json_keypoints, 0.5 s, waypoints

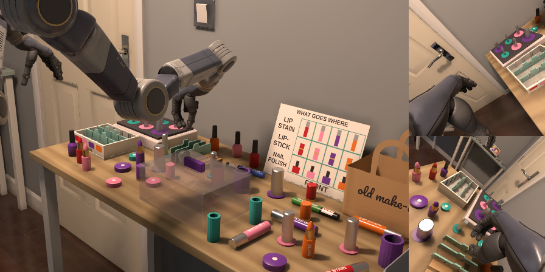R 581 -50 104, 1 1 -100, 1 100 1, 12, tips 15 33 124, 24 60 126, 7 60 125, -10 40 66, -22 39 60. L 382 378 192, 0 0 -100, -100 0 0, 96, tips 15 12 123, 21 -106 124, 4 -106 125, -13 -107 122, -28 -104 102. Base. Camera -341 -1016 539, 68 65 -33, 70 -72 2
{"right": {"points": [579.9, -51.1, 223.9, 580.6, -66.5, 103.8, 581.0, -34.2, 104.0], "thumb": [14.6, 33.2, 124.1], "index": [23.5, 60.4, 125.5], "middle": [6.7, 60.5, 125.2], "ring": [-10.1, 40.3, 66.1], "little": [-21.7, 38.8, 59.7]}, "left": {"points": [382.5, 378.3, 311.8, 324.3, 378.4, 191.9, 440.3, 378.4, 191.7], "thumb": [15.0, 12.0, 123.1], "index": [21.1, -105.7, 124.2], "middle": [4.0, -106.2, 125.3], "ring": [-12.6, -106.9, 121.5], "little": [-28.1, -104.4, 102.2]}, "base": [0.0, 0.0, 0.000]}

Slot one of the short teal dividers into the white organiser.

{"right": {"points": [581.9, -48.8, 190.5, 582.6, -64.4, 70.4, 583.1, -31.9, 70.6], "thumb": [14.7, 33.3, 124.1], "index": [23.5, 60.5, 125.5], "middle": [6.8, 59.7, 125.2], "ring": [-10.1, 40.4, 66.3], "little": [-21.4, 38.8, 59.7]}, "left": {"points": [382.5, 378.5, 311.7, 324.2, 378.6, 191.9, 440.2, 378.6, 191.6]}}
